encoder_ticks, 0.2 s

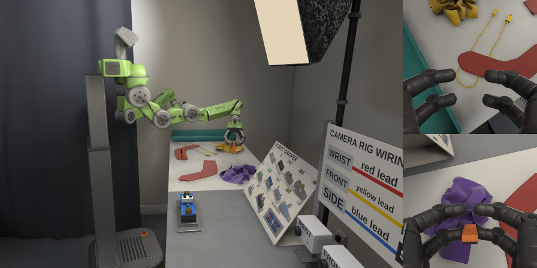R joints -2 43 42 15 37 -159 -89, 603 -300 170, -29 -50 -82, -87 50 0, 9, tips 18 -12 131, 18 13 131, -18 14 131, -18 -14 131. L joints 36 -7 90 31 89 -137 69, 536 350 191, 37 -44 -82, -77 -64 0, 34, tips 18 25 131, 18 -25 130, -18 -25 130, -18 25 130. Torso joints 693. Base. Camera -148 -1559 604, 38 89 -25, 92 -39 2
2024,2537,2528,2223,2466,239,1035,9,18,-12,131,18,13,131,-18,14,131,-18,-14,131,2461,1967,3071,2404,3058,492,2830,34,18,25,131,18,-25,130,-18,-25,130,-18,25,130,693,0,0,2048

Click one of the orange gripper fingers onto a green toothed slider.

2023,2535,2532,2221,2467,238,1037,9,18,-12,131,18,13,131,-18,-5,120,-18,5,120,2462,1968,3071,2404,3058,492,2829,34,18,24,130,18,-24,131,-18,-25,131,-18,26,130,693,-48,-29,2015
